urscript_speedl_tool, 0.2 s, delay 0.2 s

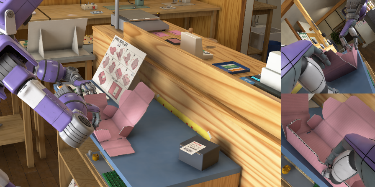R -194 824 1651, 11 99 8, 79 -13 59, 0, tips 16 40 123, 20 53 124, 4 50 124, -12 46 120. L -240 810 1894, 39 73 -56, -42 68 60, 57, tips 15 -11 125, 21 -82 125, 4 -83 125, -13 -86 121. Base. Camera 1670, 1 37 93, 100 -3 0

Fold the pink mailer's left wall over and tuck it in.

speedl(in_tool([0.000, 0.000, 0.000, 0.00, 0.00, 0.00]), a=5) # right
rq_move(255) # right
set_thumb([-0.006, -0.001, -0.002]) # right
set_index([0.000, 0.000, 0.000]) # right
set_middle([0.000, 0.000, -0.005]) # right
set_ring([-0.001, 0.004, 0.007]) # right
speedl(in_tool([0.034, -0.126, 0.062, 0.06, -0.01, -0.01]), a=5) # left
rq_move(89) # left
set_thumb([0.000, 0.000, 0.000]) # left
set_index([0.000, 0.000, 0.000]) # left
set_middle([0.000, 0.000, 0.000]) # left
set_ring([0.000, 0.000, 0.000]) # left
set_base([0.000, 0.000, 0.00])
